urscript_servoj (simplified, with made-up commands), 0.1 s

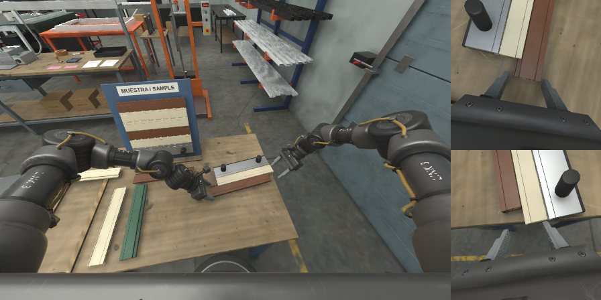R joints 85 31 -135 65 -25 43 -145, 568 -270 17, -15 53 -84, 96 28 0, 68. L joints 75 30 -115 108 -29 -21 -100, 451 72 17, 15 -49 -86, -96 -28 0, 68. Torso joints 824. Base. Head 0 49. Camera 129 -1 678, 66 0 -75, 0 -100 0
right: servoj([1.4832, 0.5434, -2.3611, 1.1363, -0.4283, 0.7525, -2.5316])
right: rq_move(98)
left: servoj([1.3061, 0.5186, -2.0090, 1.8917, -0.5121, -0.3586, -1.7446])
left: rq_move(98)
set_torso([0.824])
set_base([0.000, 0.000, 0.0000])
set_head([-0.0005, 0.8491])

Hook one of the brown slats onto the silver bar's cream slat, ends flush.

right: servoj([1.4813, 0.5429, -2.3617, 1.1320, -0.4272, 0.7558, -2.5330])
left: servoj([1.3008, 0.5570, -2.0115, 1.9009, -0.4906, -0.3455, -1.7811])
set_base([0.000, 0.000, -0.0003])
